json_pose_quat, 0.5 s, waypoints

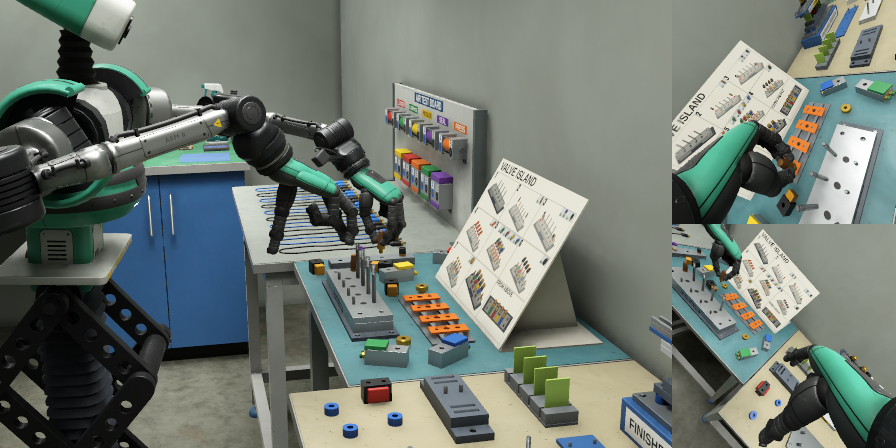R 407 -304 253, 1 -1 -100, 94 35 1, 96, tips 15 -12 123, 23 106 124, 6 106 125, -10 40 66, -21 39 60. L 559 70 149, 0 1 -100, -87 49 0, 6, tips 16 -35 124, 24 -55 125, 7 -56 125, -10 -43 56, -22 -42 51. Base. Camera 361 -1492 582, 7 97 -25, 100 -8 -2
{"right": {"position": [0.407, -0.304, 0.253], "rotation": [0.007, 0.570, 0.822, 0.000], "gripper": 0.096, "thumb": [0.015, -0.012, 0.123], "index": [0.023, 0.106, 0.124], "middle": [0.006, 0.106, 0.125], "ring": [-0.010, 0.040, 0.066], "little": [-0.021, 0.039, 0.060]}, "left": {"position": [0.559, 0.070, 0.149], "rotation": [0.003, -0.507, 0.862, 0.004], "gripper": 0.006, "thumb": [0.016, -0.035, 0.124], "index": [0.024, -0.055, 0.125], "middle": [0.007, -0.056, 0.125], "ring": [-0.010, -0.043, 0.056], "little": [-0.022, -0.042, 0.051]}, "base": [0.000, 0.000, 0.000]}

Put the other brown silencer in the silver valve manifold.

{"right": {"rotation": [0.004, 0.574, 0.819, 0.002], "middle": [0.005, 0.106, 0.125]}, "left": {"position": [0.545, -0.034, 0.120], "rotation": [0.006, -0.536, 0.844, 0.002], "gripper": 0.000, "thumb": [0.017, -0.049, 0.120], "index": [0.022, -0.048, 0.122], "middle": [0.006, -0.049, 0.122], "little": [-0.021, -0.042, 0.051]}}
